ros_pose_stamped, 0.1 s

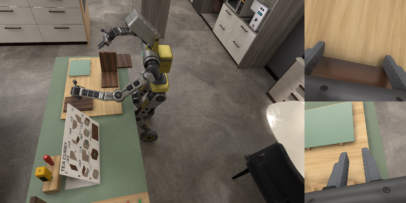R 480 -277 1013, 73 13 -67, 17 -99 0, 24. L 591 208 897, 5 -58 -82, -100 -8 0, 100. Base. Camera 247 1193 2019, -15 -62 -77, -99 10 11
right_pose: {position: {x: 0.4797, y: -0.2766, z: 1.0135}, orientation: {x: -0.909, y: -0.078, z: -0.407, w: 0.036}}
right_gripper: {position: 0.0240}
left_pose: {position: {x: 0.5907, y: 0.2079, z: 0.8972}, orientation: {x: 0.700, y: -0.647, z: 0.223, w: 0.205}}
left_gripper: {position: 0.1003}
base: {forward: 0.0000, left: 0.0000, turn_left: 0.000}

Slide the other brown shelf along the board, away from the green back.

right_pose: {position: {x: 0.4799, y: -0.2766, z: 1.0135}, orientation: {x: -0.909, y: -0.078, z: -0.407, w: 0.036}}
left_pose: {position: {x: 0.5904, y: 0.2142, z: 0.8972}, orientation: {x: 0.701, y: -0.647, z: 0.221, w: 0.205}}
base: {forward: -0.0002, left: 0.0000, turn_left: 0.000}
